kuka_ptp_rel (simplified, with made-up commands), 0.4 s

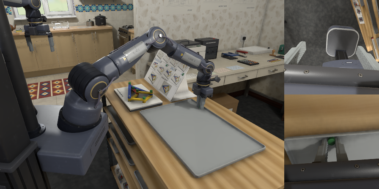R joints 32 61 -46 52 31 62 -7, 429 -655 19, 0 0 -100, -85 -53 0, 15. L joints -16 9 0 98 -20 79 21, 402 191 327, 0 0 -100, 0 -100 0, 110. Torso joints 558. Base. Camera -544 -484 536, 89 14 -42, 14 -99 -2

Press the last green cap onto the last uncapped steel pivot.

R: PTP_REL {A1 -0.32, A2 -0.69, A3 -0.16, A4 0.16, A5 -0.30, A6 0.53, A7 0.12}
R: GRIP(0.0)
